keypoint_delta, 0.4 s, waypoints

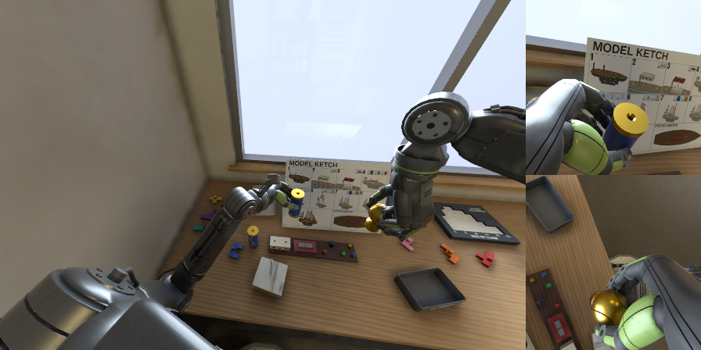R 260 321 250, -21 89 41, 42 46 -79, 33, tips 16 22 124, 24 71 125, 7 70 125, -10 43 56, -22 42 51. L 103 441 400, 78 62 2, 2 0 -100, 33, tips 16 -22 124, 22 -71 126, 4 -69 125, -12 -63 122, -27 -66 109. Base. Head 27 39. Camera 681, 0 64 77, 100 0 0

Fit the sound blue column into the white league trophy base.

R499500502507507489494494512t501518496i499488498m500492498r500500500l500500500 L499501502501500515501500485t503478494i499514497m501506498r500500500l500500500 B491488525 E499500
